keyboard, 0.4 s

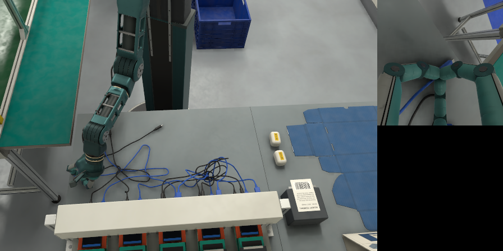R -353 1070 430, -53 85 1, -40 -26 88, 2, tips 0 -8 136, 6 3 136, -11 6 136. Base. Camera 1086, 4 85 52, 100 -4 0

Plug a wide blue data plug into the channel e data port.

> a56 r22 s11 q5 x2 thumb 0 -1 1 index 1 0 1 middle -1 0 2
